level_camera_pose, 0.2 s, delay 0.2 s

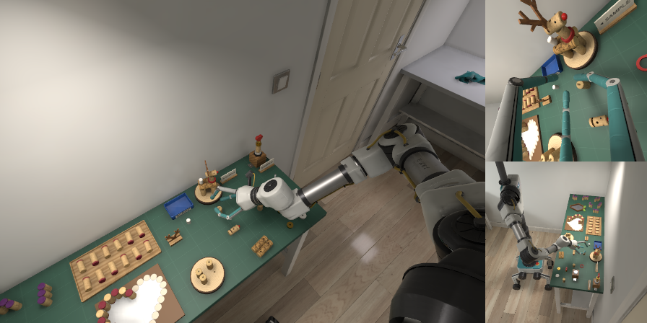R -94 846 522, -69 66 30, 61 75 -27, 38, tips 0 -26 200, 22 13 199, -22 13 200. Base. Camera 940, 0 76 65, 100 0 0
R476711380431566530561575473038t500500500i500500500m500500500 B500500500

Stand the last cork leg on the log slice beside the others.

R477714381432566531561575473038i500501500
